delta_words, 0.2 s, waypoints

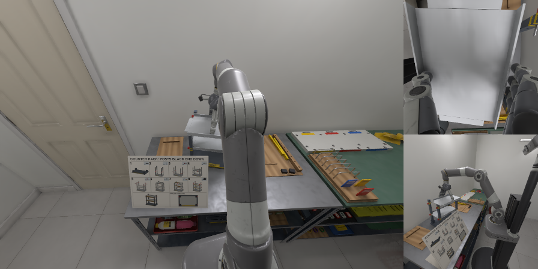R 70 452 651, -10 99 -6, 16 7 99, 152, tips 0 -98 173, 30 95 175, 0 96 175, -30 96 175. Base. Camera 805, 0 64 77, 100 0 0

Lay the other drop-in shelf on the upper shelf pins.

R up 4 away 1 tipaway 0t500499500i500500500m500500500r500500500 B500500500
